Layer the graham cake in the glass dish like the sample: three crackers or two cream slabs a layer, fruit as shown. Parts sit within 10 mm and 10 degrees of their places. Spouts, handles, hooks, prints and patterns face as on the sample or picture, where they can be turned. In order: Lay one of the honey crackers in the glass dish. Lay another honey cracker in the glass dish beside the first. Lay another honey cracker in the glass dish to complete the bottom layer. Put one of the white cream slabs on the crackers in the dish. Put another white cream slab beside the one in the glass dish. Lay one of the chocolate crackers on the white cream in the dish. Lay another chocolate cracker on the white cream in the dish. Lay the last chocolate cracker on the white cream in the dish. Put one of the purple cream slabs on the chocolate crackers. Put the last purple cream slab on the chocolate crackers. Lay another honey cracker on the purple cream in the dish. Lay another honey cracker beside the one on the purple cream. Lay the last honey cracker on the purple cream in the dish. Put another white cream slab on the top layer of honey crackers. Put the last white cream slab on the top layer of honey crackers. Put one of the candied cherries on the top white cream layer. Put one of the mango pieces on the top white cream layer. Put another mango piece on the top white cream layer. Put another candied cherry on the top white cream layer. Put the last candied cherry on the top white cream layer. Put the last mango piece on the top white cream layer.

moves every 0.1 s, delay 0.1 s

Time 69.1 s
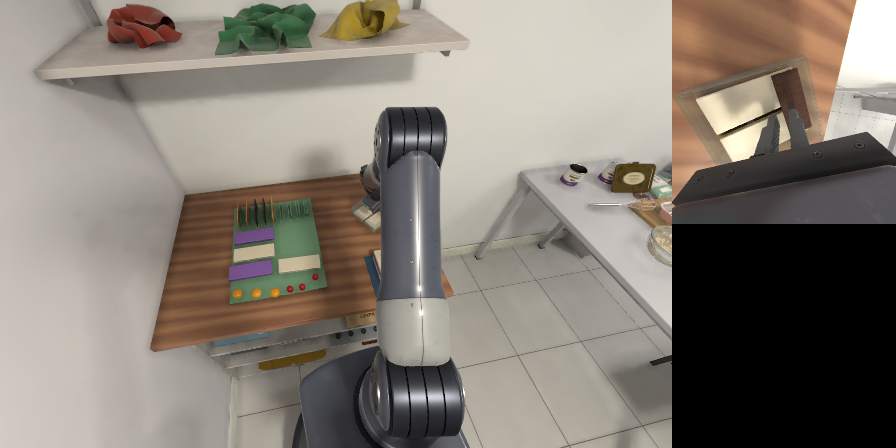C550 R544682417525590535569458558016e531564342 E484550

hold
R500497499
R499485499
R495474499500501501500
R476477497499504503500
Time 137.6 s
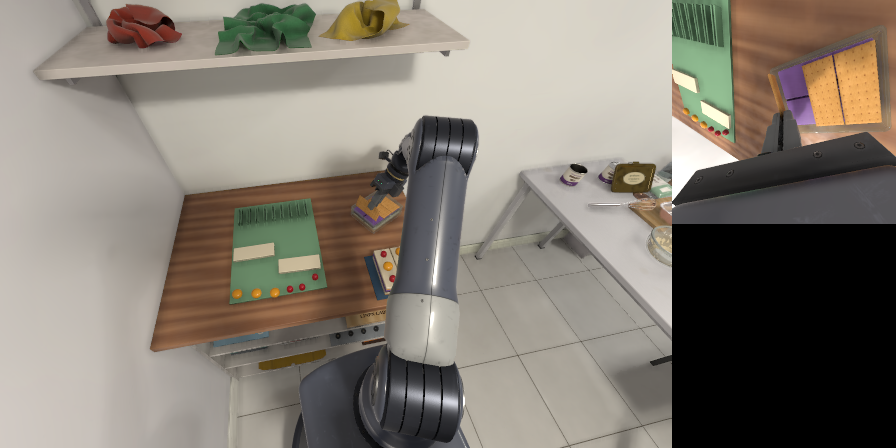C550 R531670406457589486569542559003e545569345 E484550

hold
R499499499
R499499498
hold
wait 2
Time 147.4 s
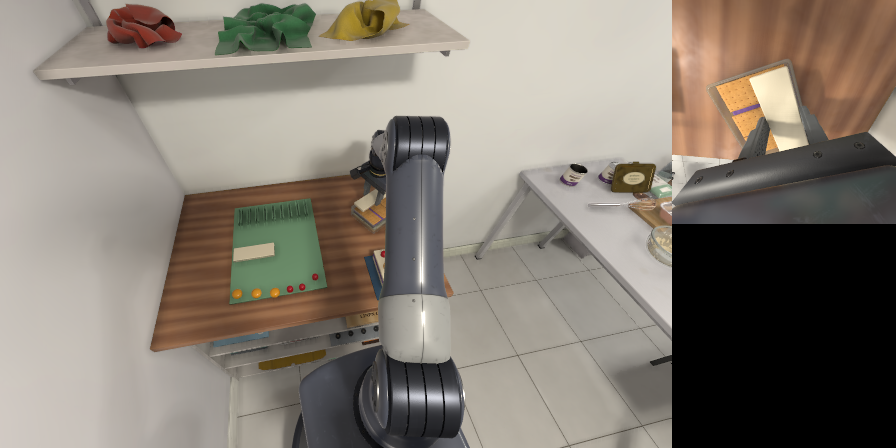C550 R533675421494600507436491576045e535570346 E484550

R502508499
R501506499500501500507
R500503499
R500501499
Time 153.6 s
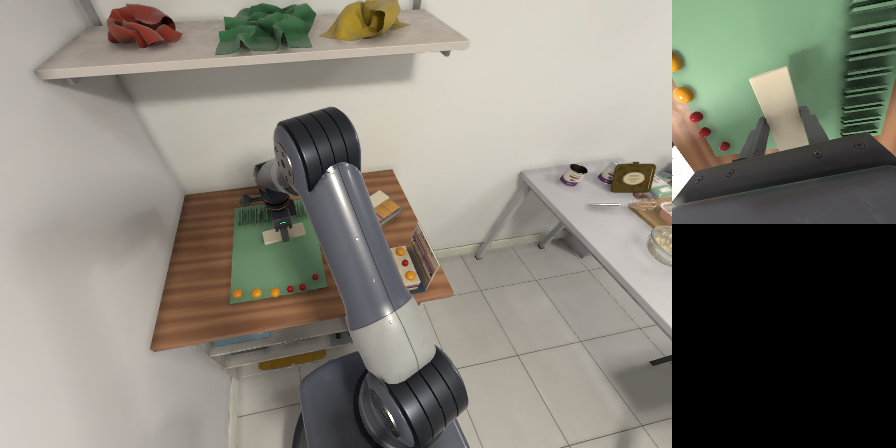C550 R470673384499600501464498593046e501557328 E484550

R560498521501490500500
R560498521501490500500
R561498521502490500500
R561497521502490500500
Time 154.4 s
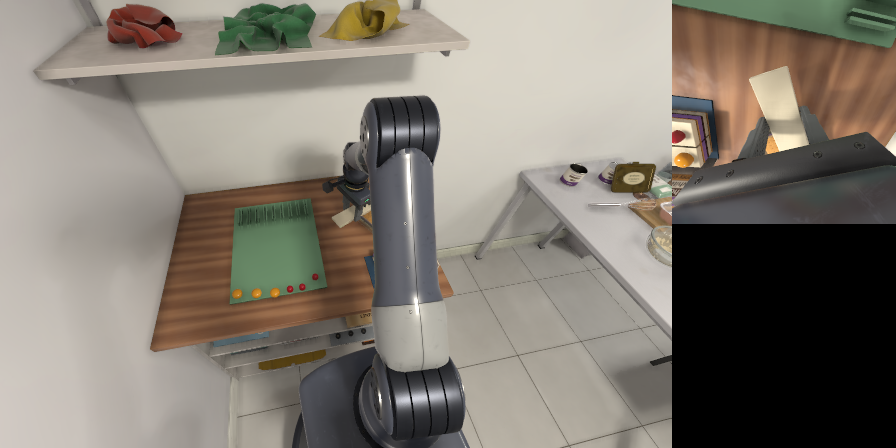C550 R519672402497600503439495579046e525557336 E484550

R555502519501496500500
R545503515
R532502510
R517501505
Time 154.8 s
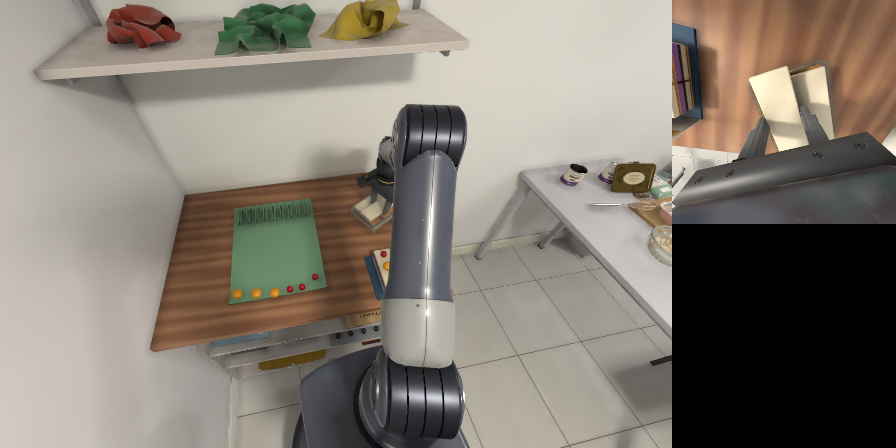C550 R540674410496600504436494576046e537562340 E484550

R505500501500500499500
R500499499
hold
hold
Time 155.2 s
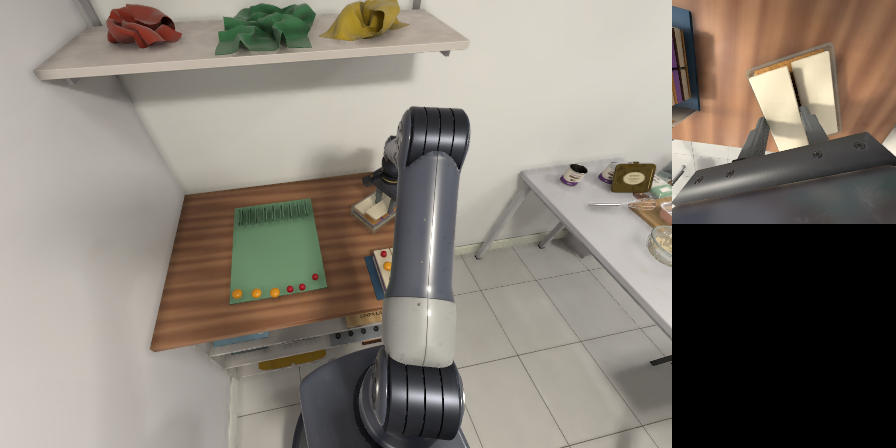C550 R543674411497600504435495576046e539564341 E484550

hold
R499499499
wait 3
R500503498
R500507498
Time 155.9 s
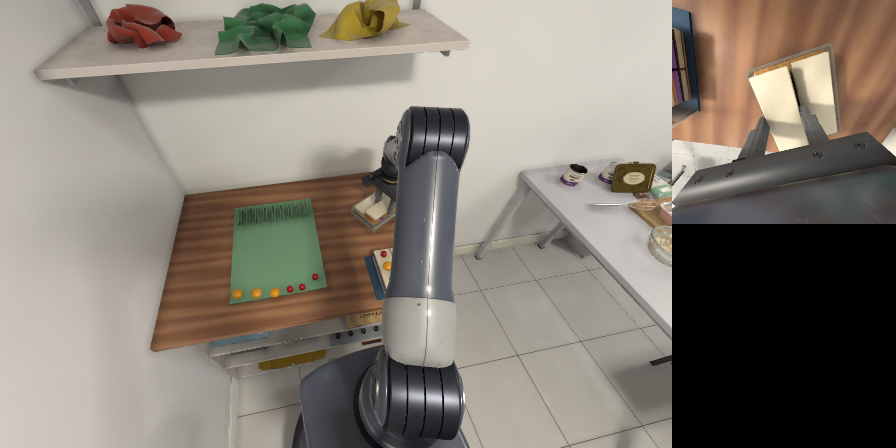C550 R543674411497600504436495576046e539564341 E484550

R500508498
R500506499500500500506
R500503499
hold
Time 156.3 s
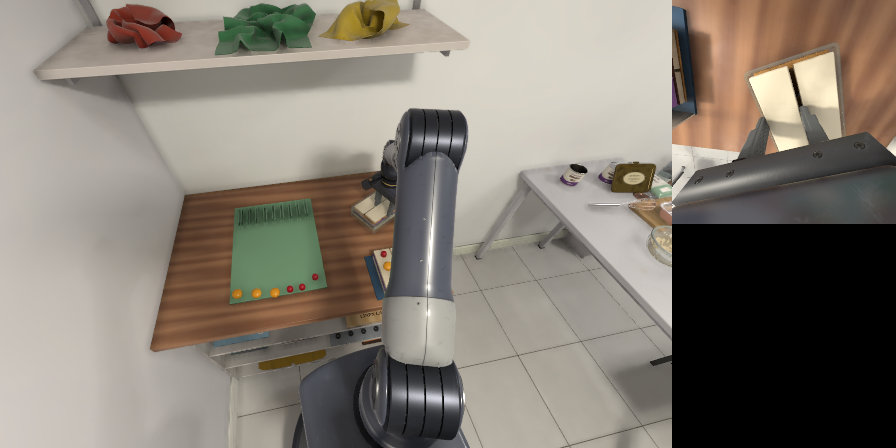C550 R542677410497600504436495576046e539565342 E484550

hold
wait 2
R496491495
R490484487500500500475
R476488473
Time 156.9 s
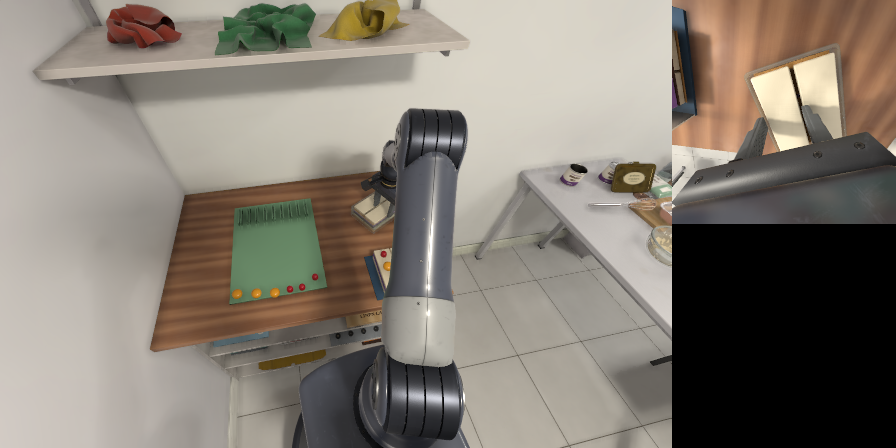C550 R541675409497600504436495576052e537562340 E484550

R462498459499500499500
R456503453
R455504451499500499500
R456503452
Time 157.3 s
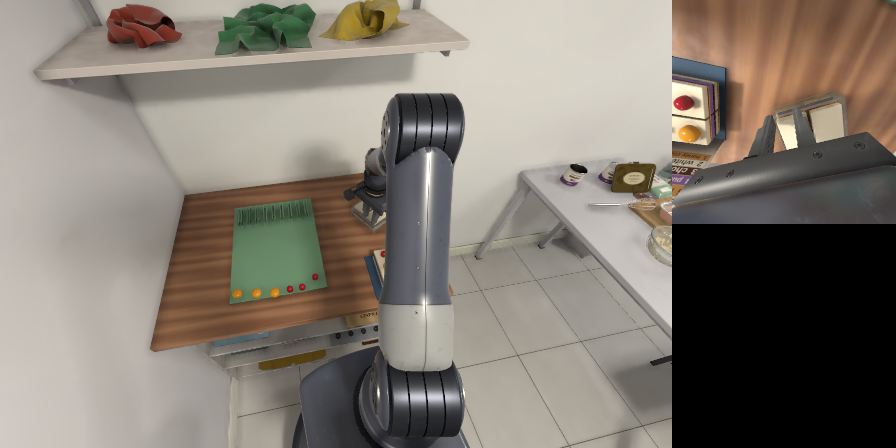C550 R527674394498600503435496576027e530554334 E484550

R456503452499500500500
R456504452498500500500
R456505452
R457506453499500500500
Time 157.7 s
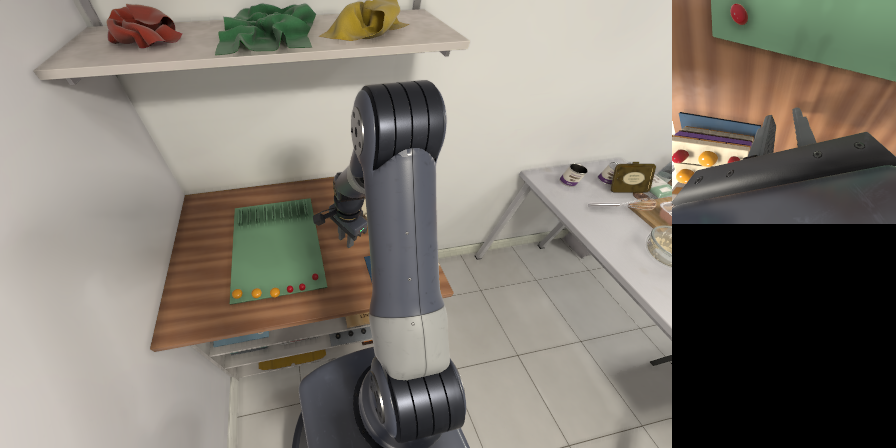C550 R508676373499600502436498576027e520548325 E484550

R459508455499500500500
R467509464499500500500
R477508474
R489505487
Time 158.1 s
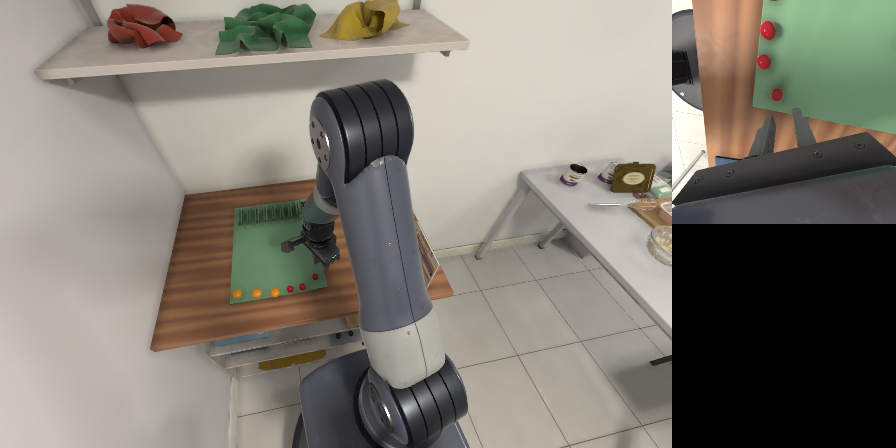C550 R491679355500600501435500576027e509546318 E484550

hold
hold
hold
hold
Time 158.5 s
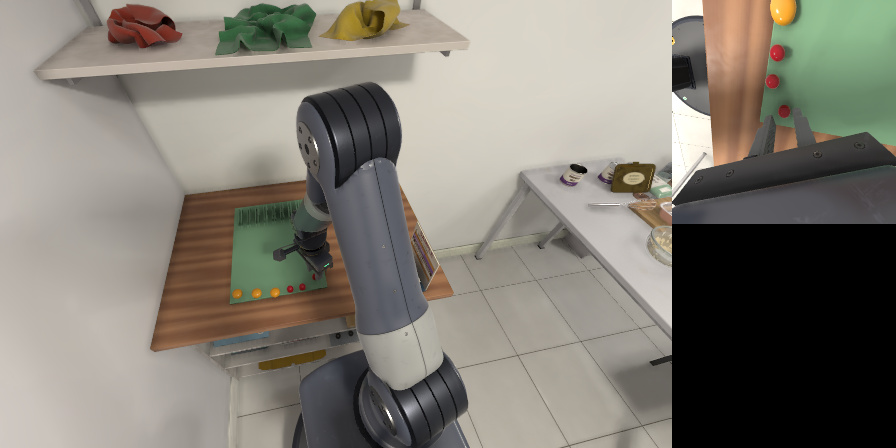C550 R488681351500600500436500576027e506546318 E484550

hold
hold
R501500501
hold
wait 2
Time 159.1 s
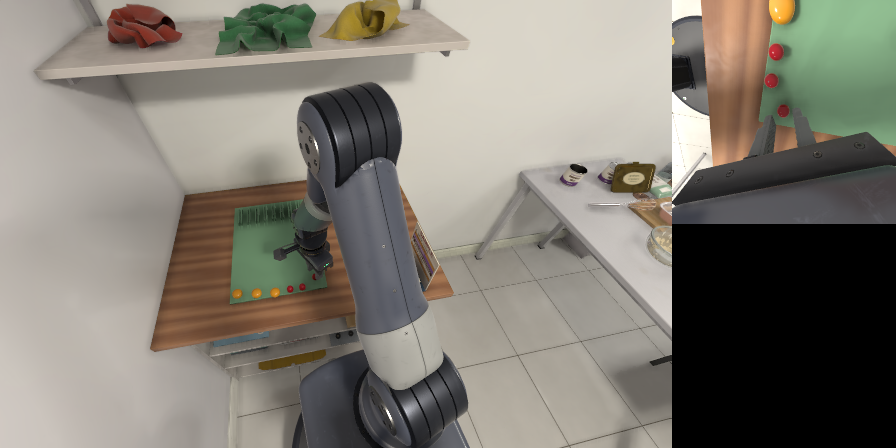C550 R488681352500600500436500576027e506546318 E484550

R500502499
R500505498
R500508498
R501510499
R501511500
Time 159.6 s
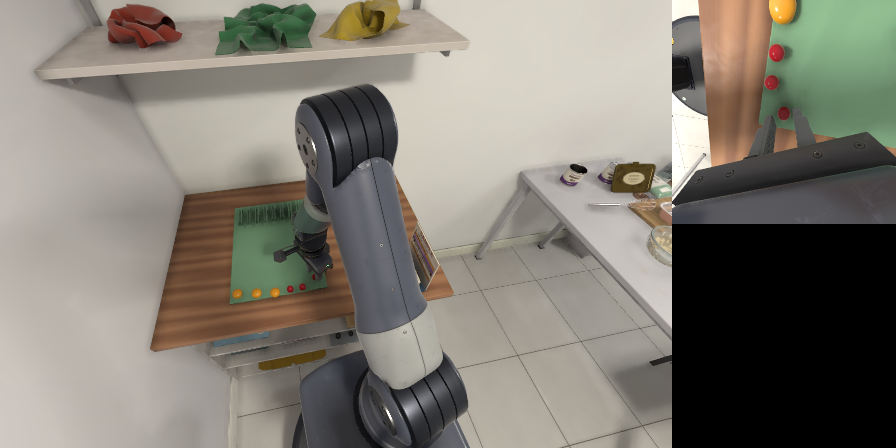C550 R488684351500600500436500576027e505548320 E484550

R501510500
R501506499
hold
R500501500500500500497
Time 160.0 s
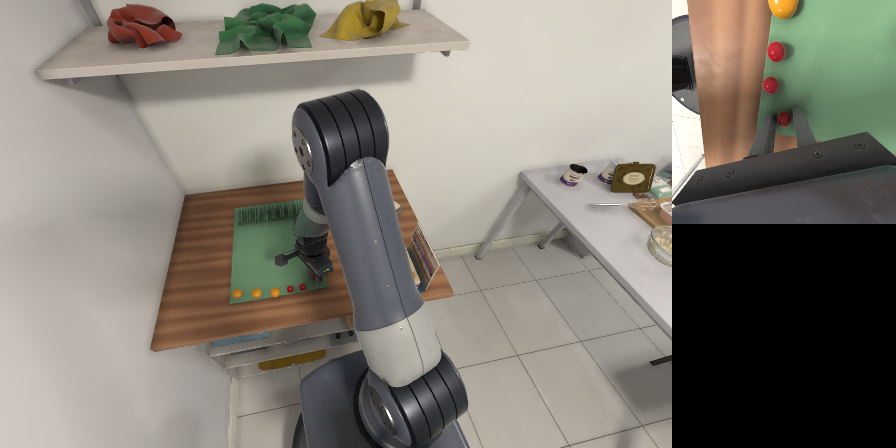C550 R488687351500600500436500576027e504550322 E484550

R500501500500500500496
hold
R501501500500500500497
hold
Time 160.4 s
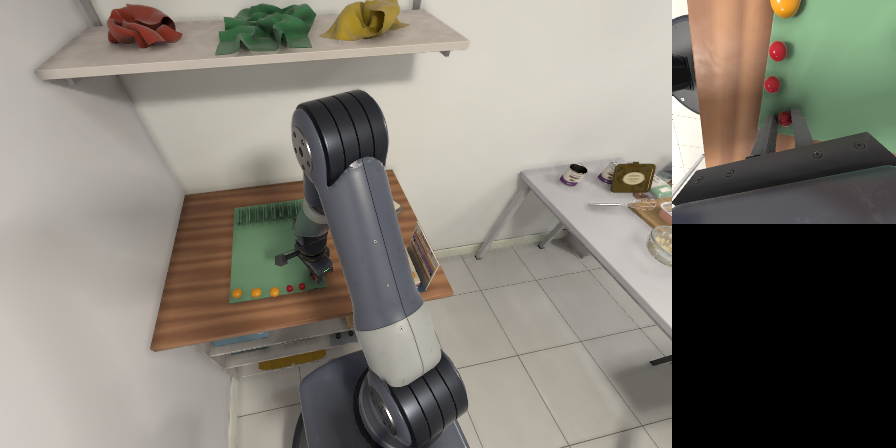C550 R488687351500600500436500576020e504550322 E484550

R501501500500500500497
hold
R500501500
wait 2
R500488500
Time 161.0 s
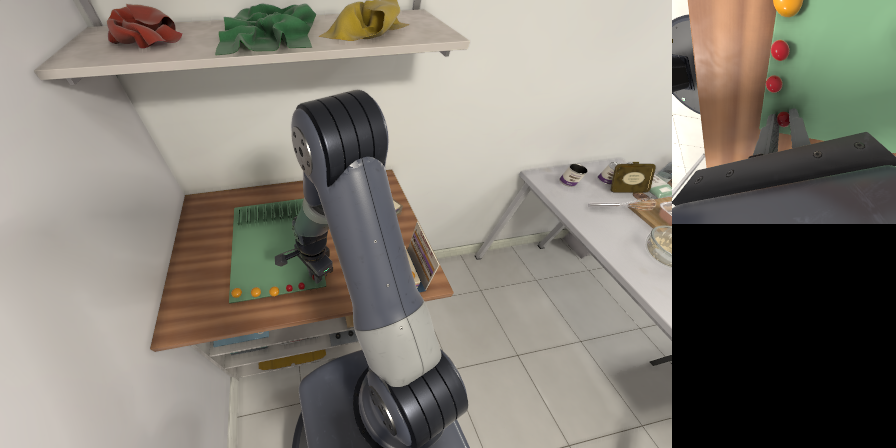C550 R488687351500600500436501576018e504550322 E484550

R501475501
R508469508
R518473517
R529483530
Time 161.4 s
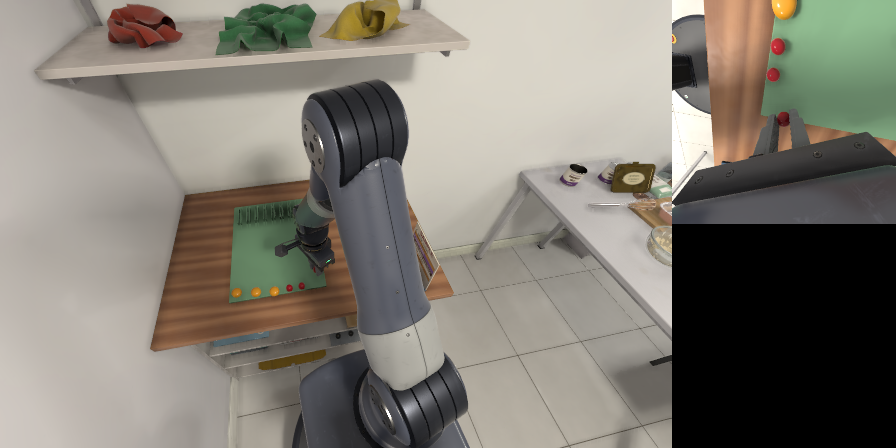C550 R490677354500600500435500576018e508545317 E484550

R538493539
R542497543
R543497544
R543498543
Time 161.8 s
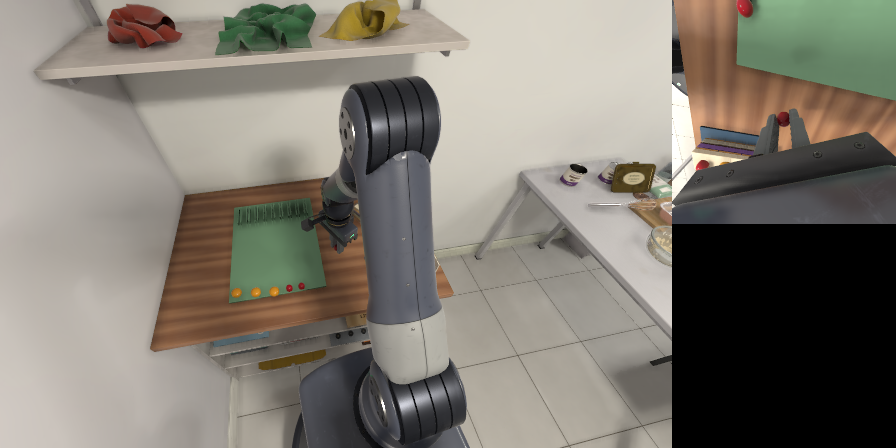C550 R509674373500600499436500576018e520547324 E484550

R543498543
R543497544
R542497544
R542498543
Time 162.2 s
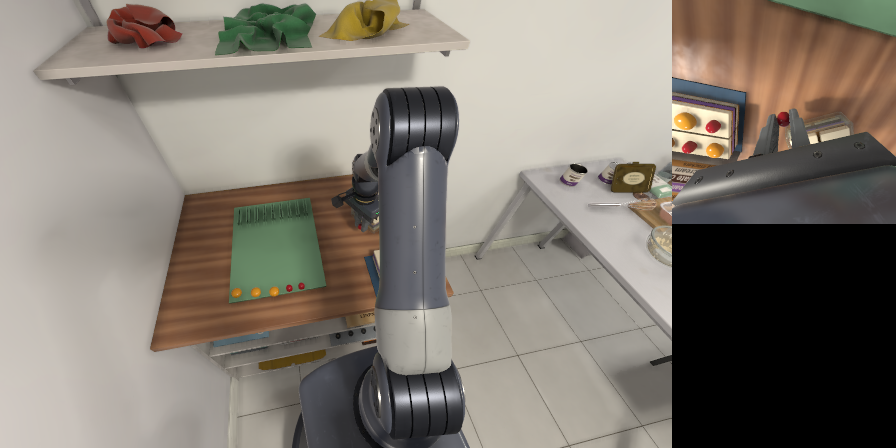C550 R525673390500600499435500576018e527552331 E484550

R541500542
R541501542
R538502540
R531503531
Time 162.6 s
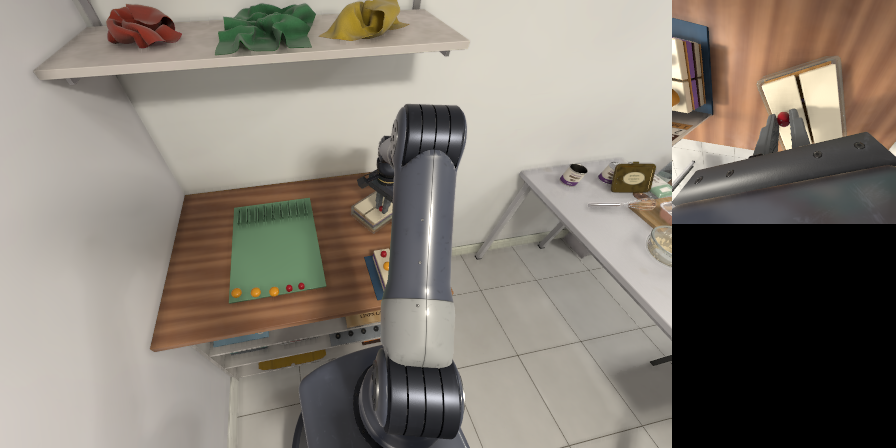C550 R543673409500600499436500576018e537562340 E484550

R522503521
R511501511
hold
hold
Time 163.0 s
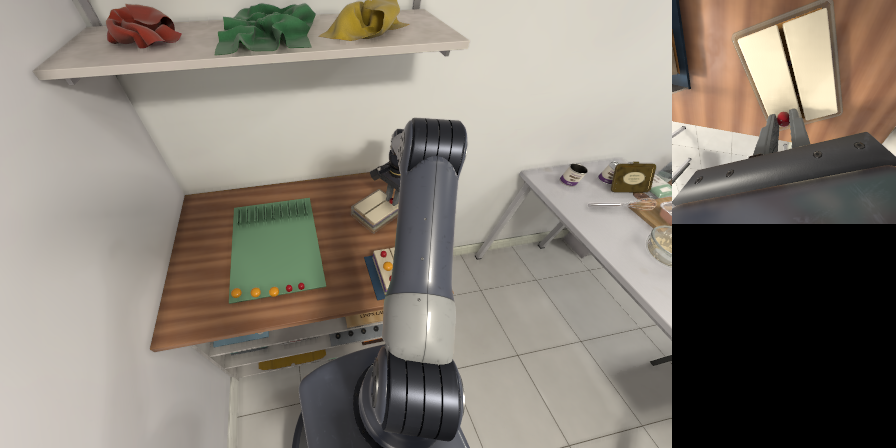C550 R550675417500600499436500576018e542571346 E484550

R500499499501500500500
hold
R500499499
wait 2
R499499499
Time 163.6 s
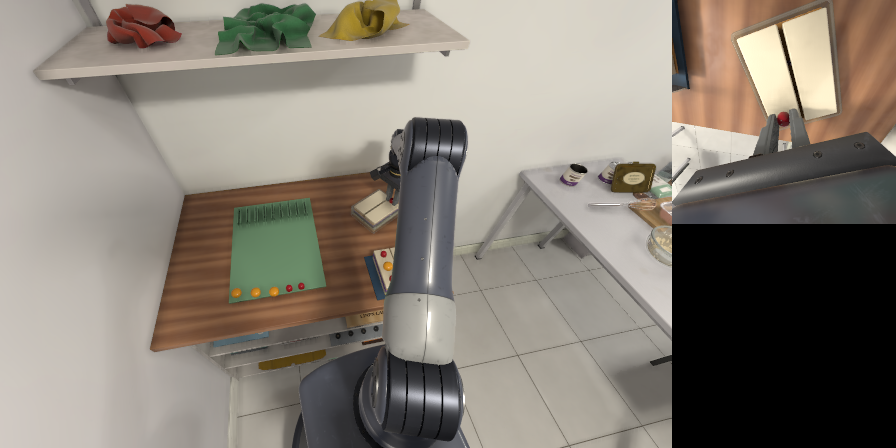C550 R550675417500600500435500576018e542571346 E484550

hold
hold
R500499498
hold
hold
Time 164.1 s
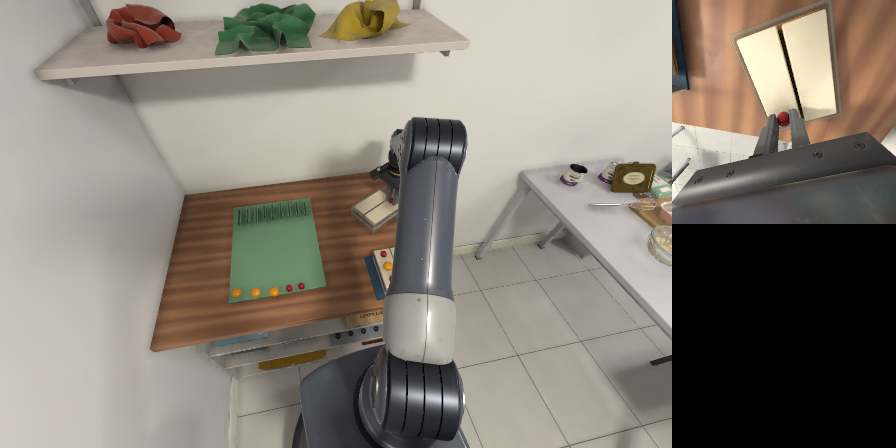C550 R550675417500600500435500576018e542570346 E484550

R500505500
R501509500500500500506
R501507500
hold
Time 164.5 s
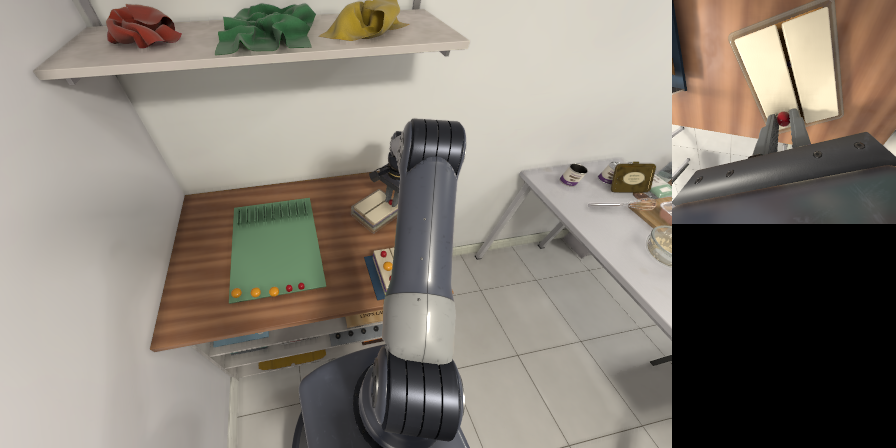C550 R550677417500600500435500576023e542572347 E484550

hold
hold
hold
R498486498
R494474494500500500512
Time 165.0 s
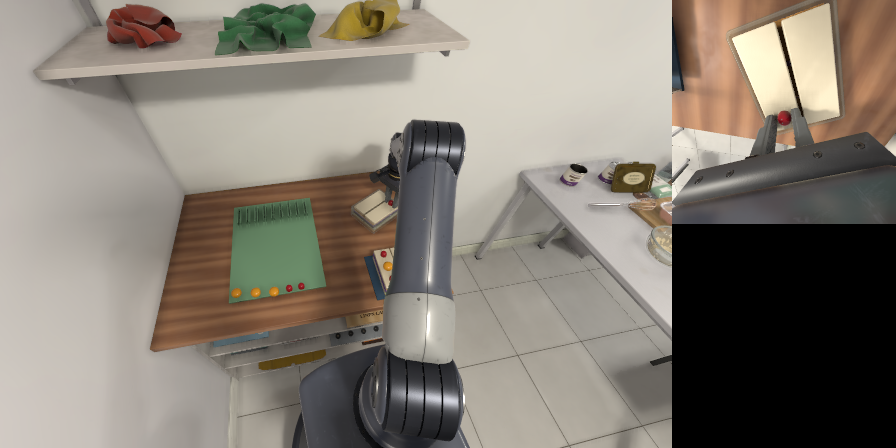C550 R550677417500600500436500576024e542572347 E484550

R479480480
R462494467
R453501460
R451503457
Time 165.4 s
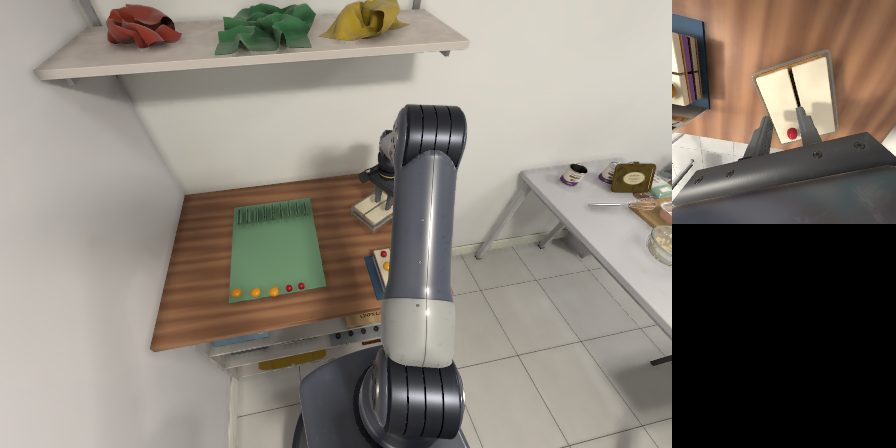C550 R536671406500600500436500576036e534560338 E484550

R451504456
R451504457
R451504457
R451504457
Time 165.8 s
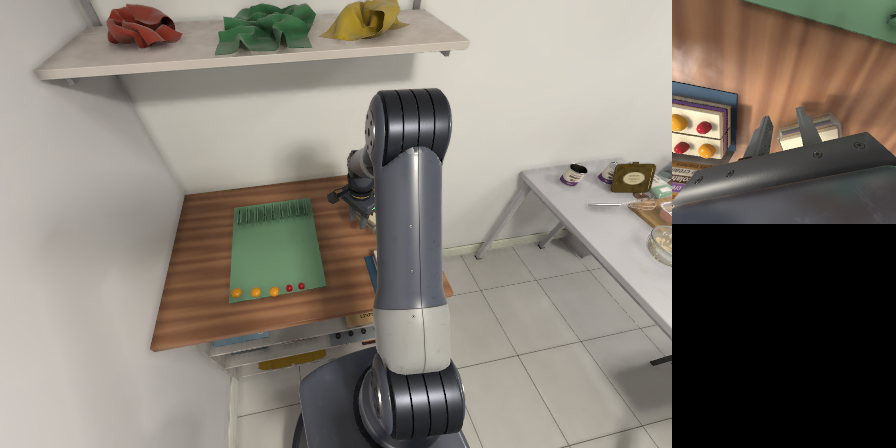C550 R517672389500600500436500576036e526553332 E484550

R451504457
R451505457
R451505458
R451504458
